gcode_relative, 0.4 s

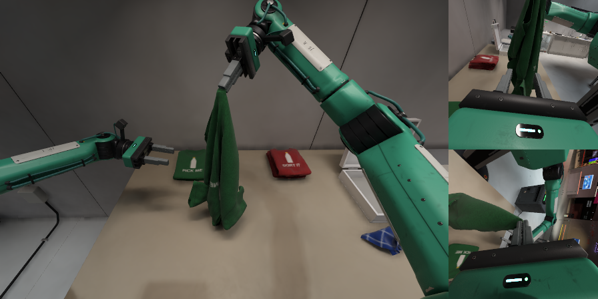R 568 0 1358, -64 50 -58, -46 35 82, 2. L 588 189 1120, -9 -99 -13, -100 9 -1, 47. Base. Head 0 38. Camera 143 2 1498, 79 0 -62, 0 -100 0

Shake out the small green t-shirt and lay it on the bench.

T1 G91 G1 X0.0 Y0.0 Z0.0 A0.0 B0.0 C0.0 S2.8
T2 G91 G1 X16.2 Y-28.8 Z-33.7 A-2.0 B0.1 C-7.8 S42.6
